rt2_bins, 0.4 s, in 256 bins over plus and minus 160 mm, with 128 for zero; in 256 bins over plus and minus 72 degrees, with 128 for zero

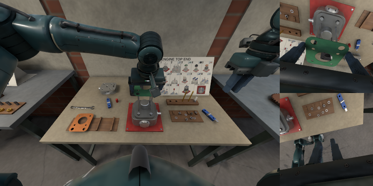R 377 -332 317, 1 0 -100, -1 -100 0, 23. L 437 -27 262, 36 -1 -93, 1 100 0, 107. Base. Head 0 41. Camera 113 0 527, 75 0 -66, 0 -100 0

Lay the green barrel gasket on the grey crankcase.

0 128 128 128 128 128 128 203 130 127 117 127 128 129 32 128 128 128 128 128
